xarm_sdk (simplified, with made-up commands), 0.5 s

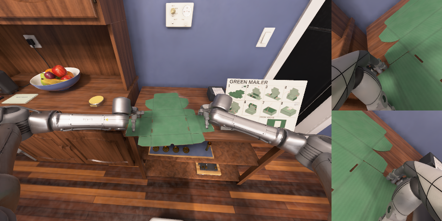R 700 -193 820, -5 -1 -100, 99 12 -5, 104, tips 9 -10 133, 25 113 135, 7 112 135, -11 113 131. L 647 228 820, -7 -1 -100, -99 -12 7, 104, tips 9 10 133, 25 -112 135, 6 -111 136, -11 -113 131. Base. Camera 166 7 1365, 74 5 -67, 7 -100 0
right.set_servo_cartesian([699.9, -193.1, 820.0, -176.9, 0.1, 96.9])
right.set_gripper_position(850)
right.move_thumb(8.7, -10.1, 133.0)
right.move_index(24.8, 112.6, 134.8)
right.move_middle(6.7, 111.9, 134.8)
right.move_ring(-11.4, 113.2, 131.3)
left.set_servo_cartesian([647.1, 227.5, 819.9, 176.2, 0.1, -83.1])
left.set_gripper_position(850)
left.move_thumb(8.7, 10.1, 133.0)
left.move_index(24.9, -112.5, 134.8)
left.move_middle(6.0, -111.2, 135.6)
left.move_ring(-11.3, -113.2, 131.3)
base.move(0.0, 0.0, 0.0)

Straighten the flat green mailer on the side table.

right.set_servo_cartesian([650.4, -196.7, 827.5, -176.1, -0.2, 91.1])
right.set_gripper_position(782)
right.move_thumb(10.3, -1.2, 133.6)
right.move_index(24.8, 105.9, 135.4)
right.move_middle(7.0, 111.6, 135.5)
right.move_ring(-11.4, 106.5, 131.3)
left.set_servo_cartesian([643.1, 226.2, 828.4, 175.8, 0.1, -89.2])
left.set_gripper_position(767)
left.move_thumb(10.3, 1.2, 134.1)
left.move_index(24.9, -105.8, 135.9)
left.move_middle(6.9, -111.0, 135.5)
left.move_ring(-11.3, -106.5, 131.3)
base.move(0.0, 0.1, 0.0)
